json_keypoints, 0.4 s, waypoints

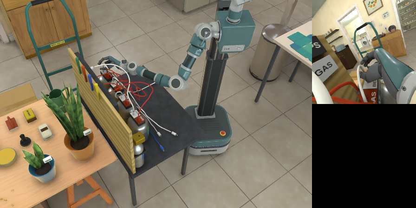R 1 -812 944, 18 -93 -31, -91 -28 32, 22, tips 16 27 124, 23 64 125, 7 65 125, -10 41 61, -22 40 56. Base. Camera 1501 -564 2334, -64 5 -77, 7 100 1
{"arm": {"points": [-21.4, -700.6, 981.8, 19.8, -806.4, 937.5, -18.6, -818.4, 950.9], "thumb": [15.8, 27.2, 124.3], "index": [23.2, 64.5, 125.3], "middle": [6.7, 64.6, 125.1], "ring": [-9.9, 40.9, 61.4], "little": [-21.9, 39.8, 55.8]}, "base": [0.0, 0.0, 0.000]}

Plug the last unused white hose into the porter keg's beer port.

{"arm": {"points": [-23.2, -699.9, 984.8, 9.1, -808.4, 943.0, -13.3, -815.4, 951.3], "thumb": [13.5, 36.1, 122.6], "index": [23.1, 64.0, 125.3], "middle": [6.6, 64.6, 124.7], "ring": [-9.9, 40.7, 65.6], "little": [-21.6, 39.7, 57.8]}, "base": [0.1, 0.3, 0.001]}
